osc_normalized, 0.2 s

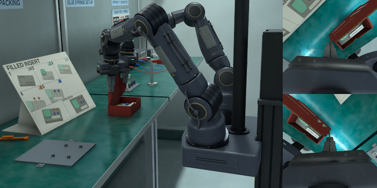R 519 -100 975, 9 9 -99, 82 -58 2, 1. L 494 87 976, 11 -7 -99, -64 -77 -2, 1. Base. Camera -254 1451 1321, 39 -89 -23, -92 -40 -3

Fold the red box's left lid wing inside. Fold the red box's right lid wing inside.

[-0.025, 0.014, 0.000, 0.014, -0.018, -0.206, 1.00, -0.018, -0.023, -0.004, -0.007, -0.015, 0.205, 0.99, 0.000, 0.000, 0.000]
